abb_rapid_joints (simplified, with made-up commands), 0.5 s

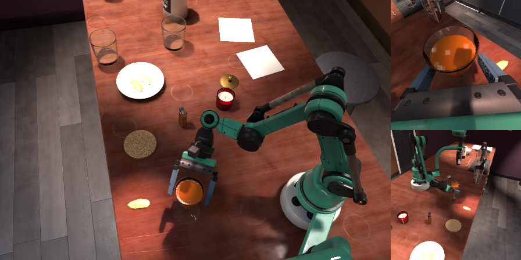R joints -6 32 151 58 97 85, 265 178 104, -21 82 -53, 97 25 0, 76. Camera 162 415 810, 22 -48 -85, -86 -50 6
MoveAbsJ [-5.8,32.2,151.0,58.0,97.1,85.4], v10, fine, tool0;
g_MoveTo 76.0;

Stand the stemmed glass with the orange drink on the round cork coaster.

MoveAbsJ [-6.4,32.7,151.7,58.0,96.5,85.8], v10, fine, tool0;
g_MoveTo 64.0;
